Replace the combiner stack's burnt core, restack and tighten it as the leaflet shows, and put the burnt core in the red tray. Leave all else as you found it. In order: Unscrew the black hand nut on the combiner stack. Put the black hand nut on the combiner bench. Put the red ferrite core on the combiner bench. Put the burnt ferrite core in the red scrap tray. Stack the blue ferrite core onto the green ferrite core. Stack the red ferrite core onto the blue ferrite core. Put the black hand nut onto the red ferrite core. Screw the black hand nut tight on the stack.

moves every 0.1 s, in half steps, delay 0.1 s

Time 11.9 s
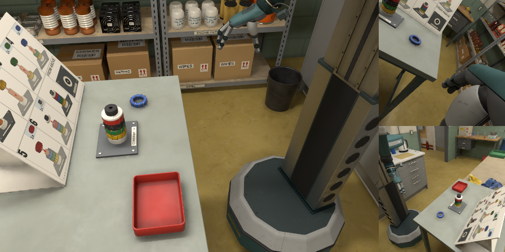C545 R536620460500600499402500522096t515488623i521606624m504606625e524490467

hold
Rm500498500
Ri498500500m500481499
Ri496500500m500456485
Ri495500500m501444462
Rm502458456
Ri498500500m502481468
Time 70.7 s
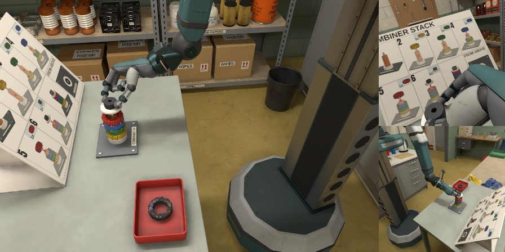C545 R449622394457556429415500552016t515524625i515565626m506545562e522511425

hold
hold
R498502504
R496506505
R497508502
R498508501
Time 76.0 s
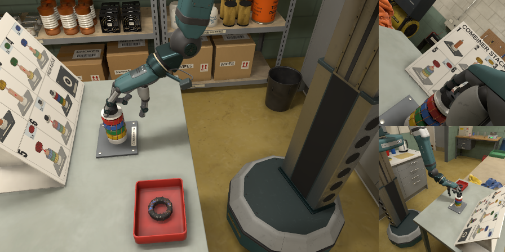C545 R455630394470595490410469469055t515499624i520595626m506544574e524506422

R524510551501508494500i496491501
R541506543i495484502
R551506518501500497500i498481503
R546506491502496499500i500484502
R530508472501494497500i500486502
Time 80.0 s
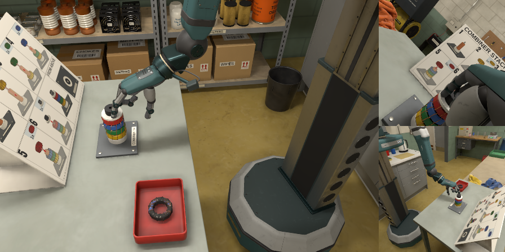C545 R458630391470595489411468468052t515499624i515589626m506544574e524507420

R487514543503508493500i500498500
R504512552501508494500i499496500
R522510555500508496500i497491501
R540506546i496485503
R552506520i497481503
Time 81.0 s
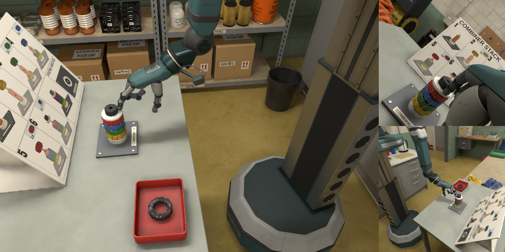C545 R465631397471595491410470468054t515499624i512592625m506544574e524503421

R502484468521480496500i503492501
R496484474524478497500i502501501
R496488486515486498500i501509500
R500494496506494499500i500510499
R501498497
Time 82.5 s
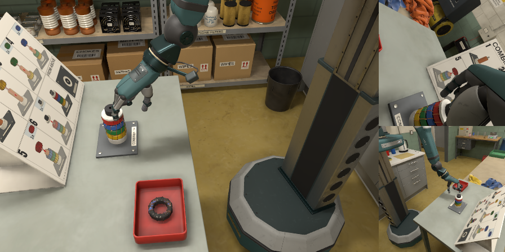C545 R460626389478597513421490439041t515508624i515585625m506544574e527498417

R472498496513488499500t500504500i500495500
R471500499512488500500t500504500i500495500
R472500503513490502500t500504500i500495500
R472500508511490503500t500503500i500495500
R474500511509490504500t500504500i500495500
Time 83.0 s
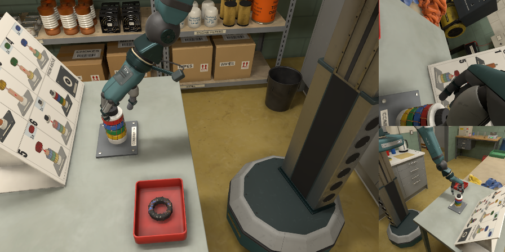C545 R452626389476595521428498430032t515513624i515577625m506544574e526501418

R481502512509492504500t500504500i500495500
R485502509507494503500t500504500i500495500
R491502508504496502500t500504500i500495500
R493500507502498503500t500504500i500495500
Rt500505500i500495500
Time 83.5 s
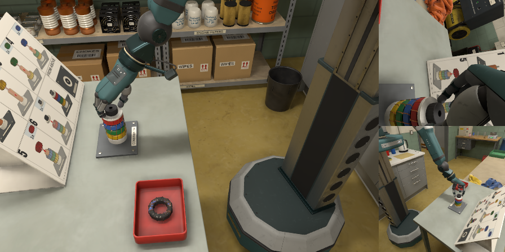C545 R448626392473593525432500427023t515518624i515570625m506544574e525503419

Rt500505500i500495500
Rt500505500i500495500
Rt500505500i500495500
R500500500498504497500t500501500i500498500
R498500501493510493500t501509498i501491497m500500499
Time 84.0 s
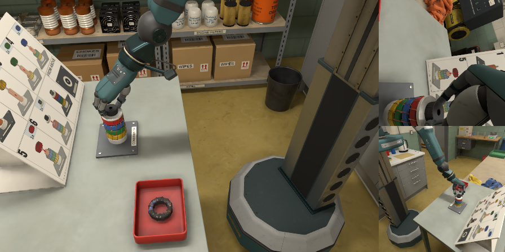C545 R448626392473593525431500427017t515523625i515566626m506544574e525503420

R498500504489516490500t502517496i503483494m500500497
R498500504488520488500t502522494i503479492
R498500504485522488500m500500497
R498500504485524488500t503522494i503479493m500500497
R496498505484524489500t505522494m500500497
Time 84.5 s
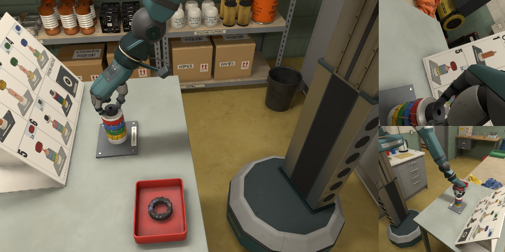C545 R448626392487598518419500441015t512524624i515564625m507544570e525503421

R497498507485524491500m500500497
R497498507485524491500
R498500508485526491500t508522494m500500497
R498500508483526492500
R498500508484526493500
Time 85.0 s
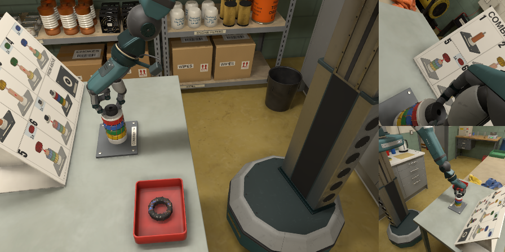C545 R447626392498600505408500461015t510524624i516564625m507544566e524503422

R498500508484526493500t510522494m500500497
R499500510482526494500
R501500509483524496500
R501500509483522496500
R501500509488518496500t511522494m500501500
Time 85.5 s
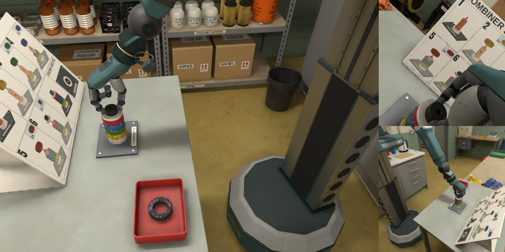C545 R447626392501599490402500482014t510525624i516564625m507544563e524503423

R500500507492512498500
Rt512522494
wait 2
Rt507511498i501489497
R500498504t499500500i500500501
Rt500498500i500502500
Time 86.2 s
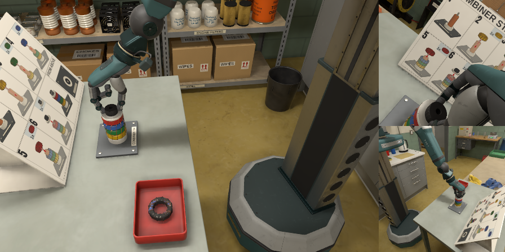C545 R447626393502599487401500486016t510524624i516565626m507545563e524503423

R500496504t500496500i500504500
R500488507500502500500t502490500i500511499m500499503
R501476506498502501500t504479500i500525499m500499506
R509462511495504508500t504471500i500532499
R522454517492506517500t503475499i499528498m500500506
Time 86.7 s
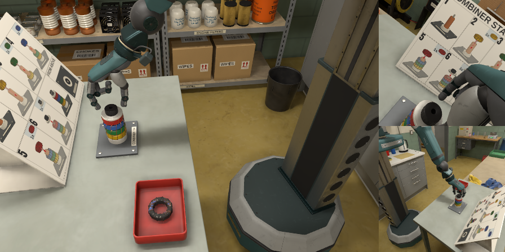C545 R448621394499599485401497488048t513504625i516591626m507544568e524498424

R540458522484508531500t502484498m500500506
R556468529477510542500
R568476533472512553500
R570478534470512554500
R560484529473508547500
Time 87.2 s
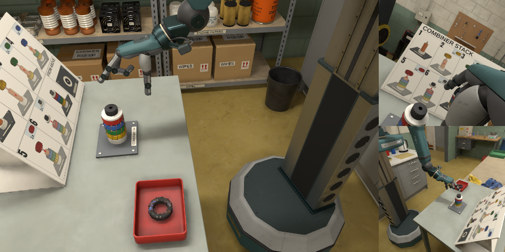C545 R461612401460586467409459502072t515488623i515606624m507544574e525493426

R546490521480506536500
R525496510488502522500
R508498502
hold
hold
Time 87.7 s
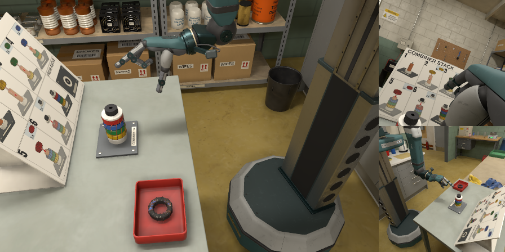C545 R467609404446574461418444509072t515488623i515606624m507544574e523500427

hold
hold
hold
hold
hold
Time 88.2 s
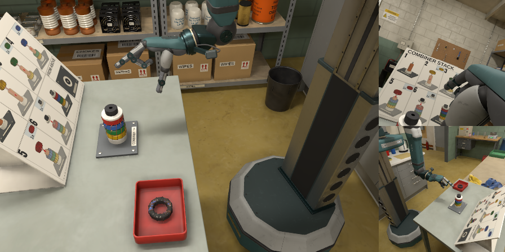C545 R467610404446574461418444509072t515488623i515606624m507544574e523500427

hold
hold
hold
hold
hold
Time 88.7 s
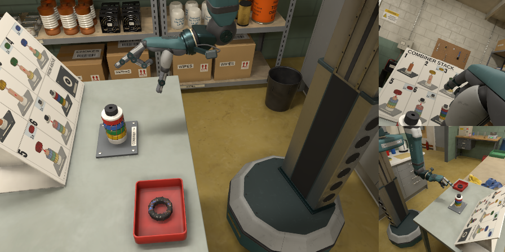C545 R467610404446574461418444509072t515488623i515606624m507544574e523500427

done
